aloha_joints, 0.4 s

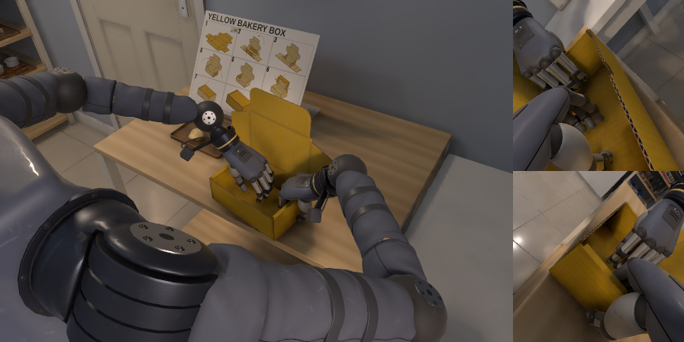R joints 49 37 -64 83 89 -57 -64, 532 -110 800, 13 4 -99, -3 100 4, 5, tips 17 39 123, 21 60 125, 4 58 125, -12 59 121, -28 57 109. L joints 68 27 -94 77 103 -42 -60, 541 26 797, 12 -2 -99, 7 100 -1, 38, tips 12 -22 124, 21 -76 125, 4 -74 125, -12 -75 121, -27 -78 109. Torso joints 704. Base. Camera -24 -417 1500, 60 45 -66, 56 -83 -5
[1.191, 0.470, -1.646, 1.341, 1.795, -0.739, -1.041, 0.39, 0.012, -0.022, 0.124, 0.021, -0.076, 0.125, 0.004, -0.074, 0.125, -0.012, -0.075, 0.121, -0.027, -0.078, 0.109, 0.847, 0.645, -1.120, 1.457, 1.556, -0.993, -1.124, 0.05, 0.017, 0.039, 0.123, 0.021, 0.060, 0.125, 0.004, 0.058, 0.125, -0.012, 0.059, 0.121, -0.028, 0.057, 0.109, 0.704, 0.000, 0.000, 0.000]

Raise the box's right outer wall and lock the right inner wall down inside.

[1.196, 0.468, -1.691, 1.339, 1.779, -0.686, -0.976, 0.42, 0.015, -0.021, 0.124, 0.021, -0.076, 0.125, 0.004, -0.074, 0.125, -0.012, -0.076, 0.121, -0.027, -0.078, 0.109, 0.870, 0.601, -1.110, 1.363, 1.605, -1.042, -1.235, 0.00, 0.014, 0.043, 0.122, 0.021, 0.053, 0.123, 0.004, 0.057, 0.124, -0.012, 0.059, 0.121, -0.027, 0.057, 0.109, 0.704, 0.000, 0.000, 0.000]
